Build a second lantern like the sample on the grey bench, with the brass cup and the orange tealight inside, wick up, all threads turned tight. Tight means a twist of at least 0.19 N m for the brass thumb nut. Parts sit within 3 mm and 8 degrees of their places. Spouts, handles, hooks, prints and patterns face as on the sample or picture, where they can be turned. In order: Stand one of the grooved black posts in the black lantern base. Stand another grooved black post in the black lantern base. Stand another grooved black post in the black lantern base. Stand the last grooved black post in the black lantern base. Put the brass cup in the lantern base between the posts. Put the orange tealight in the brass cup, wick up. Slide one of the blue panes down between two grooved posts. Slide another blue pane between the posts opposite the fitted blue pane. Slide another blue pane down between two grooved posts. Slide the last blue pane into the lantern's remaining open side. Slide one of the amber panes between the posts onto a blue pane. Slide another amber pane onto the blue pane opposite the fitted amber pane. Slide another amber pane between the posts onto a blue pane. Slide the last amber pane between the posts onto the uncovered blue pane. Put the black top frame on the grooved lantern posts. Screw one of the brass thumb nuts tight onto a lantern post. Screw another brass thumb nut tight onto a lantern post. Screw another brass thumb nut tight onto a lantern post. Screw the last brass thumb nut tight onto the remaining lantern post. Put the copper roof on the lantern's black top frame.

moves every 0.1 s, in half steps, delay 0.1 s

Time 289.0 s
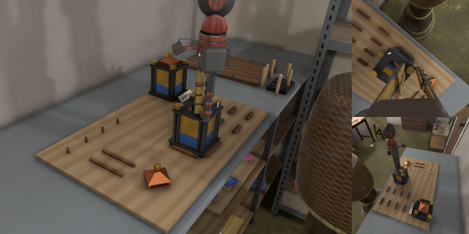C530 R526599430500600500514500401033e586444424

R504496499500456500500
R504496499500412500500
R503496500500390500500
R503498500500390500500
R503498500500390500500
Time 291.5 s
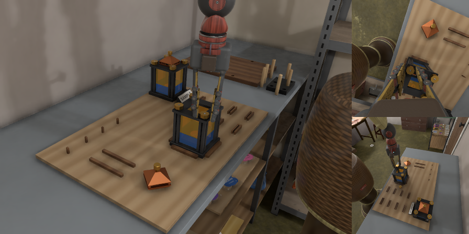C530 R526599430500600501400500500033e585444424

R503496500500456500500
R503496500500482500500
hold
hold
R504496499498500501483
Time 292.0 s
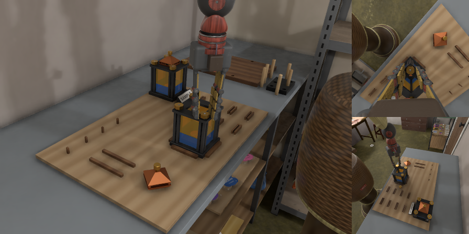C530 R526599430500600501402501479033e585444424

hold
hold
R503498500
hold
hold
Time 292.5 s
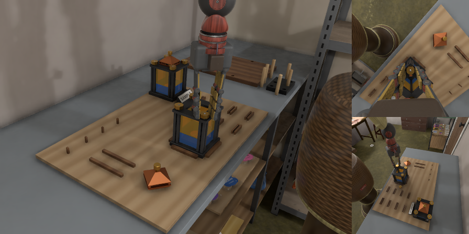C530 R526599430500600500402500479024e586444424

hold
hold
hold
R503496500500500500490
R503496500500508500500
